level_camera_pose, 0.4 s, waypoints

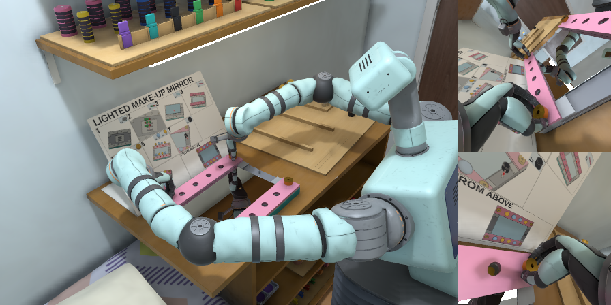R -22 706 1033, 0 100 0, -15 0 99, 21, tips 14 23 104, 18 56 105, 3 56 105. L -211 706 822, 0 100 1, -46 1 -89, 20, tips 14 -22 104, 18 -57 105, 3 -54 104. Base. Camera 754, -3 56 83, 100 5 0
R495677508500600500485500599021t500500500i500500500m500500500 L447677456500600501454501411020t500500500i500500500m500500500 B500500500

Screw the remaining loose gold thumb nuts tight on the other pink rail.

R495677508500600500500500600006t500514496i499489497m500497499 L447677456500600501441500420005t500485496i499510497m500501499
